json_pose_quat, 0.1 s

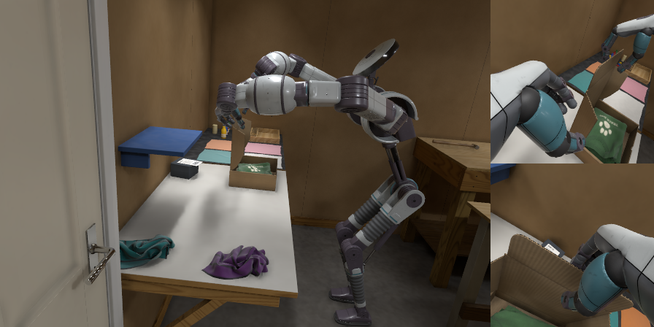R 775 66 1207, 0 0 -100, 100 -3 0, 29, tips 22 33 153, 29 82 155, 6 83 155. L 767 327 1190, -45 -54 -71, -77 64 0, 47, tips 21 -24 153, 30 -92 154, 6 -92 155. Base. Camera 645 1820 1509, 4 -95 -32, -100 -7 7
{"right": {"position": [0.775, 0.066, 1.207], "rotation": [0.000, 0.719, 0.695, 0.001], "gripper": 0.029, "thumb": [0.022, 0.033, 0.153], "index": [0.029, 0.082, 0.155], "middle": [0.006, 0.083, 0.155]}, "left": {"position": [0.767, 0.327, 1.190], "rotation": [0.344, 0.392, -0.838, 0.160], "gripper": 0.047, "thumb": [0.021, -0.024, 0.153], "index": [0.030, -0.092, 0.154], "middle": [0.006, -0.092, 0.155]}, "base": [0.000, 0.000, 0.000]}

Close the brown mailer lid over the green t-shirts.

{"right": {"gripper": 0.019, "thumb": [0.022, 0.038, 0.153], "index": [0.029, 0.076, 0.155], "middle": [0.006, 0.079, 0.155]}, "left": {"index": [0.030, -0.091, 0.154], "middle": [0.006, -0.091, 0.154]}}
